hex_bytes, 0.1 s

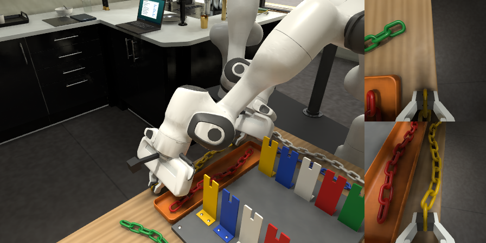R 161 553 737, -46 71 -54, -76 0 65, 6. L -82 550 535, -37 88 -28, -60 0 80, 6. Camera 570, -1 54 84, 100 2 0

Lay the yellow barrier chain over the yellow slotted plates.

8178027EA800800800FFF82380375A800800800FF0
